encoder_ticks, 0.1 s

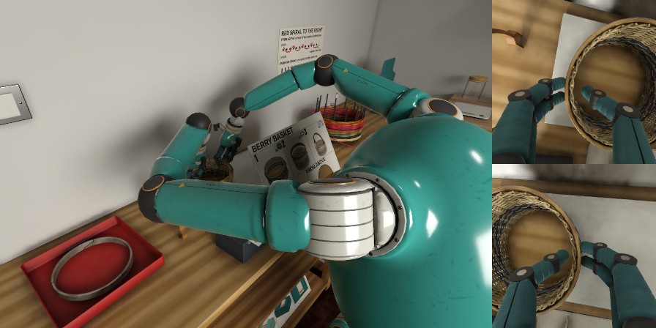R joints 127 34 -120 69 118 -44 130, 656 -40 96, 29 14 -95, 20 -98 -9, 15, tips 0 -16 145, 12 16 147, -12 16 146. L joints 88 44 -54 85 -118 90 -24, 621 127 97, 29 1 -96, 18 -98 4, 21, tips 0 19 146, 12 -19 147, -12 -18 147. Torso joints 426. Base. Camera -58 541 609, 62 -61 -50, -71 -71 0
3490,2437,677,2832,3395,1546,3525,15,0,-16,145,12,16,147,-12,16,146,3052,2548,1430,3015,707,3071,1773,21,0,19,146,12,-19,147,-12,-18,147,426,0,0,2048

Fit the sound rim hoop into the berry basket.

3493,2445,680,2836,3397,1542,3520,17,0,-19,145,12,16,146,-12,13,145,3054,2556,1434,3022,713,3075,1772,28,0,24,146,12,-21,146,-12,-22,147,426,0,0,2048
